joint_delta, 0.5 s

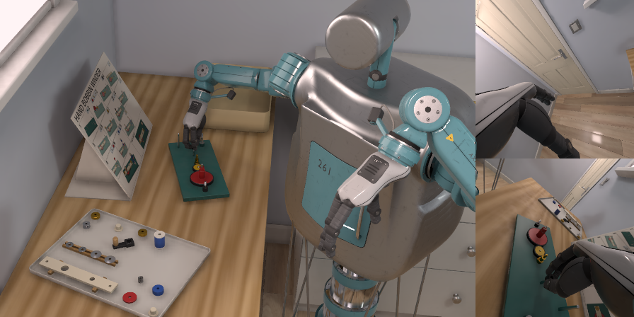R joints -47 34 69 69 99 -84 -98, 42 -641 60, 1 -1 -100, 91 41 1, 8, tips 15 34 124, 24 56 125, 6 58 125. L joints 107 55 -52 116 84 -111 54, 426 266 504, 0 0 -100, -100 0 0, 96, tips 15 12 123, 21 -106 124, 4 -106 125. Torso joints 342. Base. Camera 1133 766 1188, -56 -62 -55, -76 65 5

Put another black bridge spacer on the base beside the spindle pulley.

R531503472455487513466492t501511497i499495498m500496498
